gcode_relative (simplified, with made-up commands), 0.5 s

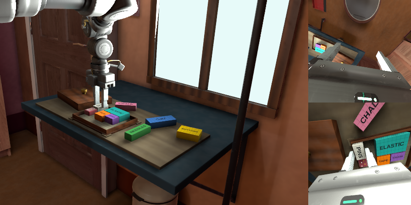R 585 -207 48, 0 0 -100, -26 -97 0, 33. L 315 34 338, 0 0 -100, 0 100 0, 110. Camera -203 -779 407, 86 38 -34, 42 -90 5

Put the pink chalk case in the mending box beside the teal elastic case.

T1 G91 G1 X1.7 Y-1.3 Z17.2 A0.0 B0.1 C1.5 S76.0
